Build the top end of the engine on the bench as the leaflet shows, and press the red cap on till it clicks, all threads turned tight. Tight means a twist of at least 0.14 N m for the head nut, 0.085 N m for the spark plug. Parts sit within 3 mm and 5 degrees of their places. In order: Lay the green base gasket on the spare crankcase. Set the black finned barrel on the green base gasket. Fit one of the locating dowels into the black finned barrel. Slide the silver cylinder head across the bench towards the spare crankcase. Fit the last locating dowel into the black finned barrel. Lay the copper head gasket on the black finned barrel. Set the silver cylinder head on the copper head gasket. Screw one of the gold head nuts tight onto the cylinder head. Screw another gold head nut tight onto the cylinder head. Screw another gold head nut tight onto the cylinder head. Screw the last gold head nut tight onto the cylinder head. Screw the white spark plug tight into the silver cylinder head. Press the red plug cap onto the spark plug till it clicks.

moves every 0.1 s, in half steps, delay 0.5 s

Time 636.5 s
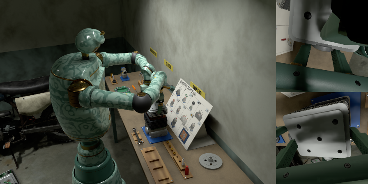C527 R515696584492595530526531409110e495642499 L509706606504599485404500472042e486652683

hold
hold
R495504503 L499496494491504496514
R498500490 L496496509
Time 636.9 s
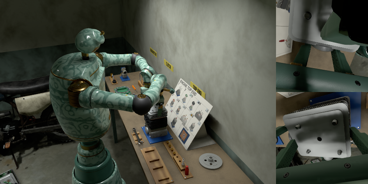C527 R515700584492595530526531409110e495645499 L509709606504599485404500472042e485654683

R504480477 L493492526
R511456465502500500500 L488488541498500498500
R525456442487500496500 L483484556
R539468421472500493460 L478480572
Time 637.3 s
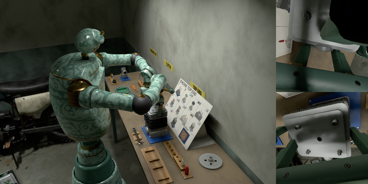C527 R515700584492595529526530408110e495644499 L509709606504599484404500472042e485654683

R552492404462502491460 L476476582e440472565
R556520401457502490460 L474476587e431468565
R541562429468500492460 L474478587
R520600466483500495460 L476478582
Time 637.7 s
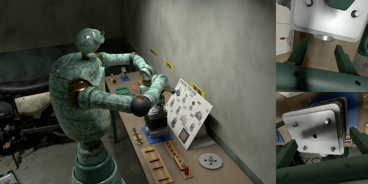C527 R516696580492594533526533410110e494643494 L508708611506598481404501473056e481654689

R508618488493500497460 L481482569
R501620496498500498500 L485486550
R500620498 L491492526
R500614500500500498469
